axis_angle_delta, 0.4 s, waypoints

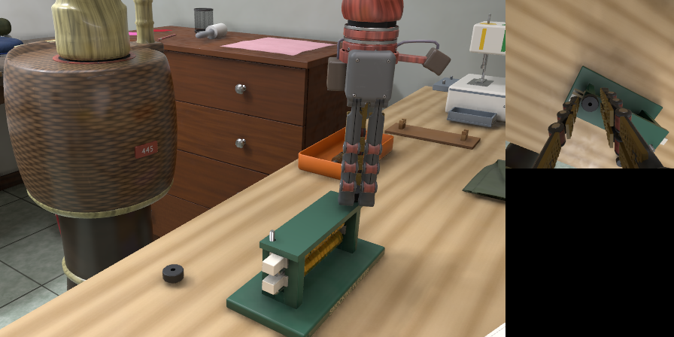R 765 -76 117, 0 0 -100, 57 -82 0, 35. Camera 1055 -620 383, -61 70 -38, 75 66 1

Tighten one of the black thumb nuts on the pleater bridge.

position: 0.0 0.0 -0.1; rotation: 0.01 0.01 1.00 52.8
